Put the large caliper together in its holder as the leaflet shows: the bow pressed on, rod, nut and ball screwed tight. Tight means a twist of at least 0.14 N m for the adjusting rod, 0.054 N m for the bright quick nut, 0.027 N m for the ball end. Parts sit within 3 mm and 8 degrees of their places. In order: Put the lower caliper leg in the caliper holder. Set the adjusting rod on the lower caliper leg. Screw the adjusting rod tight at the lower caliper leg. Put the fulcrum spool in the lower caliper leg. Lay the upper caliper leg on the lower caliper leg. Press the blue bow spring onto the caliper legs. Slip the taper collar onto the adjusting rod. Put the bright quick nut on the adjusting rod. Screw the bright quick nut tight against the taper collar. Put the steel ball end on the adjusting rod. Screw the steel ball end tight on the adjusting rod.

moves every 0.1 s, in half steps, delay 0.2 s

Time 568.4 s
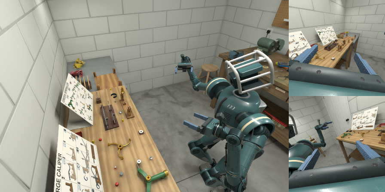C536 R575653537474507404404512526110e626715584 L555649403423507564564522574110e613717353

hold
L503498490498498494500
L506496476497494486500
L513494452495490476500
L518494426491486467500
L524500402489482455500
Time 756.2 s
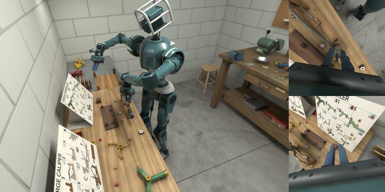C536 R388656562473572436408501540013e438619663 L464695499500600500575501434024e505614442

L501500502501610502500e497486503
L501500502501610502500
L501500502500610500500
L501500502500608500500
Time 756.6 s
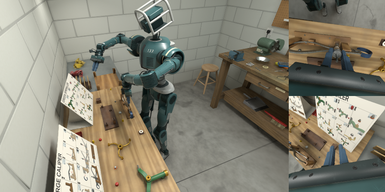C536 R388656562473572436408501540013e438619663 L464695499499600501506501400024e504611442

L501500502500594500500
L500500500500576500500
L500500500500546500500
hold
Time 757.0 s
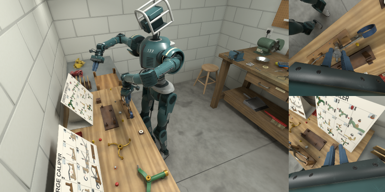C536 R388657562473572436408501540013e438619663 L464695499499600500443500418024e503610443

hold
hold
L500500500502472499515
L500500500502440499510
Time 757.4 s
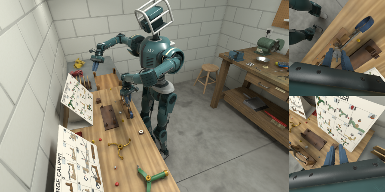C536 R388657562473572436408501540013e438619663 L464695499499600501437500423024e503610443

L500500500500414500500e500502500
L500500500500400500500
L499498503500392500500
L500500500502390499500
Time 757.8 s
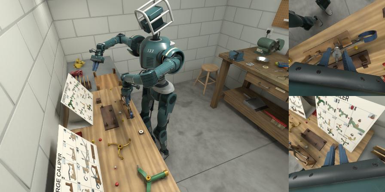C536 R388657562473572436408501540013e438619663 L464695499499600501486500401034e504611443

L500500500502392499500
L500500500500390500500e503506497
L498500501500390500500
L500500500500390500500
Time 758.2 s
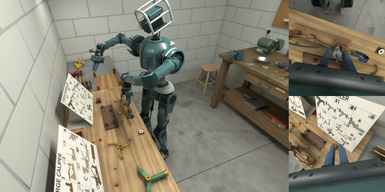C536 R388656562473572436408501540013e438619663 L464695500500600501560501420034e504613442

L500500500500390500500
L502500499500390500500
L500500500502392499500e505506496
L500500500502392499500
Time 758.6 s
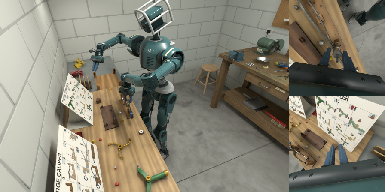C536 R388657562473572436408501540013e438619663 L464695500499600501599501486034e505616441

L500500500500390500500
L500500500500390500500
L500500500500390500500
L500500500500392500500
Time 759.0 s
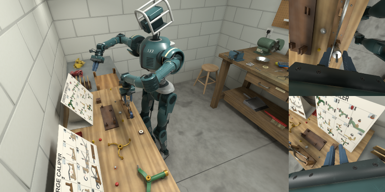C536 R388656562473572436408501540013e438620663 L464695500499600501580500560034e506618441

L500500500500390500500
L500500500500390500500e504512499
L500502500502390499500
L498500501502392499500
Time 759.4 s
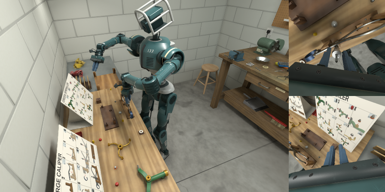C536 R388656562473572436408501540013e438619663 L464695500500600501515499599034e507622441

L500500500500392500500
L500500500500390500500e504510499
L500500500500390500500
L500500500500394500500
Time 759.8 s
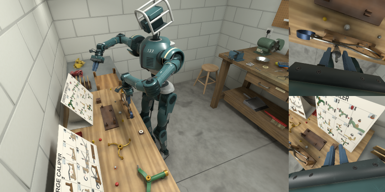C536 R388657562473572436408501540013e438619663 L464695500499600501441499581034e508625440

L500500500502406499500
L500500500502428499481
L500500500500484500500
L500500500498542501500
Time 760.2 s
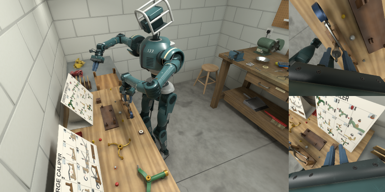C536 R388656562473572436408501540013e438619663 L464695499499600501403499525027e509628440

L501500502498586501500
L498500501500606500500e492476501
L498500501500614500500
L498500501498616501500
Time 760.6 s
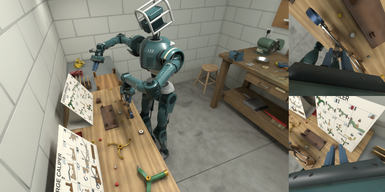C536 R388656562473572436408501540013e438619663 L464695499499600501428499569025e508626440

L501500502499616503500
L499500503498614501500
L499500503500614500500
L498500501500614500500e493478503
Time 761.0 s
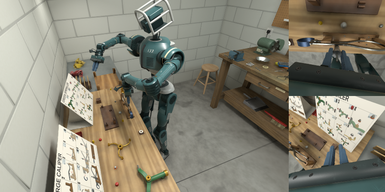C536 R388656562473572436408501540013e438619663 L464695499500600500512500599025e507622440

L499500503501616502500
L499500503501616502500
L499500503501614502500
L499500503500614500500
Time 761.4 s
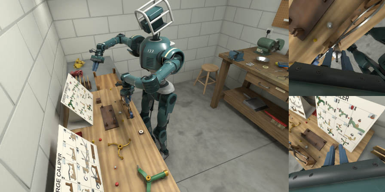C536 R388656562473572436408501540013e438620663 L464695499500600501574500567025e506619441

L499500503498614501500
L499500503501616502500e494482502
L499500503501616502500
L499500503500616500500
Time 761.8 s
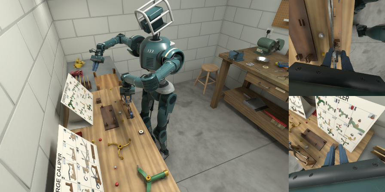C536 R388656562473572436408501540013e438620663 L464695499499600501600501492025e505616441

L499500503500614500500
L499500503501614502500
L499498503501616502500
L499498503501612502500e497486503
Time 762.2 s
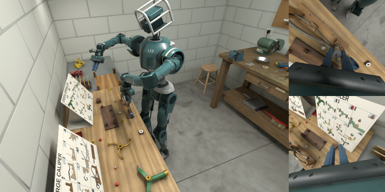C536 R388657562473572436408501540013e438620663 L464695499500600501562501421025e505614442

L499500503500598500500
L501498502500582500500
L501498502500564500500
L501500502500550500500
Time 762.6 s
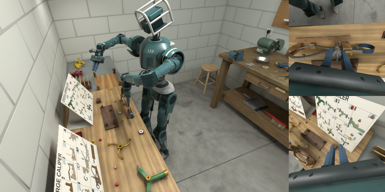C536 R388656562473572436408501540013e438620663 L464695499499600500496500400025e504611443

L501498502500542500500
L500498500500540500500
L500498500500542500500
L500498500500542500500e497492503
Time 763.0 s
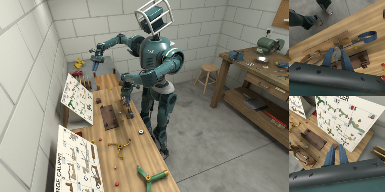C536 R388656562473572436408501540013e438620663 L464695499499600501463500407025e504611443

L500498500500542500500
L500498500500538500500
L500498500500526500500
hold
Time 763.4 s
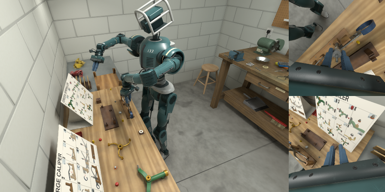C536 R388657562473572436408501540013e438620663 L464695499499600501439500421025e503610443

hold
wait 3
L503498501
hold
hold
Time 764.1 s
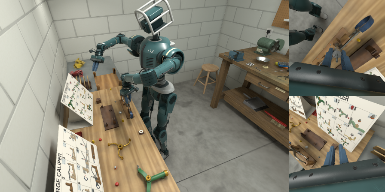C536 R387657562473572436408501540013e438620663 L464695499499600501436500423025e503610443

hold
L502498499500502500516
hold
L500498500
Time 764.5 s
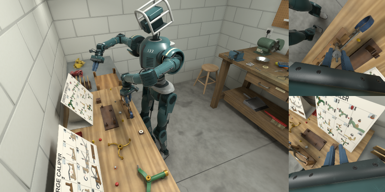C536 R387657562473572436408501540013e438620663 L464695500499600501435500424029e504610443

hold
L498494501
L500480500
L502466499
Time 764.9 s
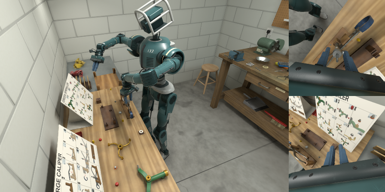C536 R388657562473572436408501540013e438620663 L464695500499600501435500424041e504609443

L502456499
L500458500
L500468500
L500480500
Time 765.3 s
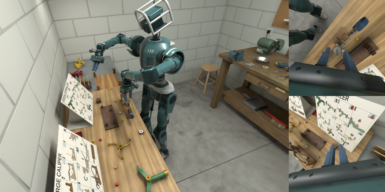C536 R388656562473572436408501540013e438620663 L464687499499600501435500424041e505605442

hold
hold
hold
hold
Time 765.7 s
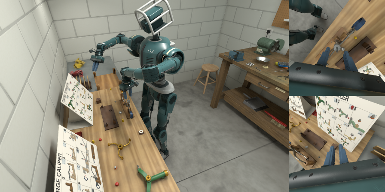C536 R388656562473572436408501540013e438620663 L464684499499600501435500424041e506603442

hold
L498502501
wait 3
R514510492507490502500 L503484492501490502500
R531522481514480503537 L506466483500476504500
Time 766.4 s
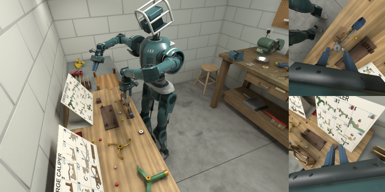C536 R388656562473572436408501540013e438620663 L464684500499600501435500424041e506604442

R550538469523466504500 L508444471501458508500e545460482
R560552461528456506500 L511428463502442510500
R573570456530446505500 L516410453503424514500
R578584454531442503500 L520400442507410517500
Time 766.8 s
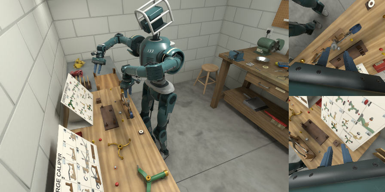C536 R396664557484580442402493518036e431617659 L465674494494600500458498409041e514597439

R579594456529442502500 L521402438512402519500
R576600457524442501500e426490411 L520408436514400520500e610472484
R570602459519446499500e434498404 L520420436518400519500e608482490
R563598464516450496500e441508401 L520428436521400520500e603494494
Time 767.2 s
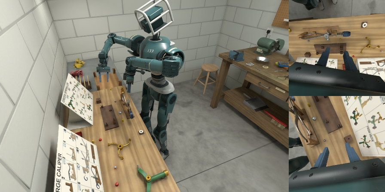C536 R412683547504590457403492475050e416614643 L470654482480598499525504403041e536590434

R554588472513458495500 L522440435526400522500e600510497
R542572477509466496500 L522450435528400521500
R530552484506476498500 L522462435532402522500
R520536490504486499500 L520472436535404523500
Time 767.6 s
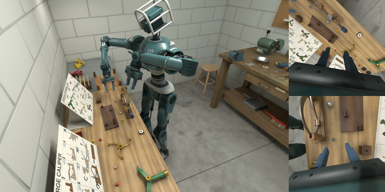C536 R424701541518594470416498446050e406616624 L474640468467594498579526445041e557591433

R509516494502494499500 L520484436539406523500
R504506499 L520492436541406522500
L522504435544408524500
L521514438548412524500
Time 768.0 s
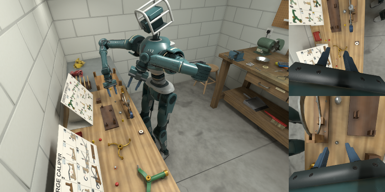C536 R426706539520594473420500440050e405618619 L478636455454589496587546516041e574600434

L522528437553412524500
L522538435555414524500
L520548436555418525500
L519552439555422525500
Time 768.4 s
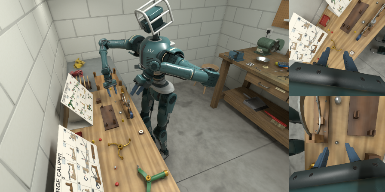C536 R426706539520594473420500440050e405619619 L483642442443582495549539578041e588612439

L518554448551434521500
L515548457543448517500e530528527
L511538468531462513500e521524520
L507526480521474509500
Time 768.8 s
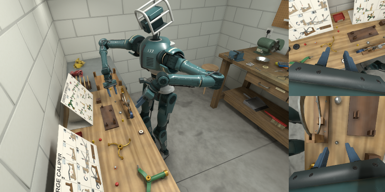C536 R426706539520594473420500440050e405619619 L487652431433574493501510600041e597619446

L503514490510488504500
hold
L500500500500500500500
hold
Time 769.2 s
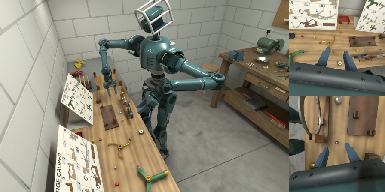C536 R426706539520594473420500441050e405618619 L488656428431572492489500599041e599621448

R502502499500500500478
R505518496
R508536493
R512552491
R512556491498502501500
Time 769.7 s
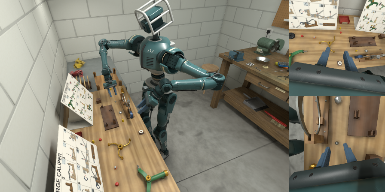C536 R427710539520594473420500441031e404620617 L488656428431572492489500599041e599621448

R510548492
R506536493
R504530494e498514479
R503526497e498508484
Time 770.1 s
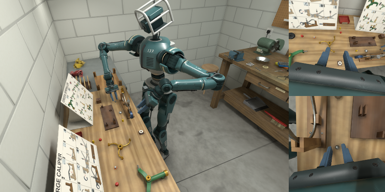C536 R429719537520594472419500441028e404626613 L488656428431572492489500599041e599621448

R503516497
hold
hold
R500502500
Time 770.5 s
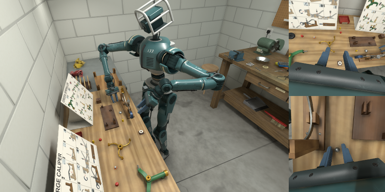C536 R429723536520594472419500441028e403627610 L488656428431572492489500599041e599621448

R500502500499500498472
hold
R500502500500500500500
hold
hold
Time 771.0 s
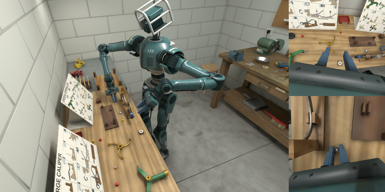C536 R429723536520594472419500441014e403627610 L488656428431572492489500599041e599621448

hold
R503500501
R502484499
R501462497
R502432495500502500500
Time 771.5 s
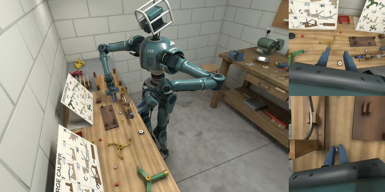C536 R430722536520594472419500441014e403627611 L488656428431572492489500599041e599621448

R507414491
R518396480500504500500
R528384467500506500500e495448493
R539386457502510499500e493444472
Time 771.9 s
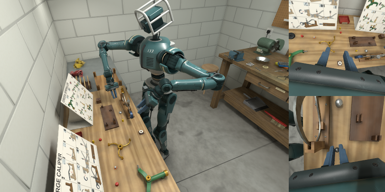C536 R431705534519594471418499443014e403619614 L488656428431572492489500599041e599621448

R550394446502510499500e492448452
R561406433500512500500e492454430
R569420423499516498500e497458406
R575444417499518498500e504464386
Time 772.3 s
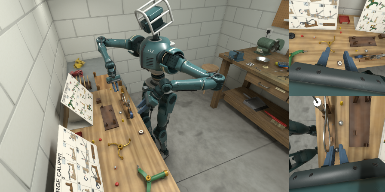C536 R441683524517594471414500449014e402609605 L488656428431572492489500599041e599621448

R576468416500518500500
R571496424500516500500
R559516438499512498500
R539526459499508498500
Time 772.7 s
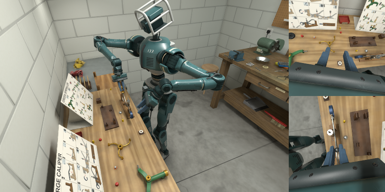C536 R456675507513594469408500460014e404603581 L488656428431572492489500599041e599621448

R524522473497506499500
R510514487
hold
hold
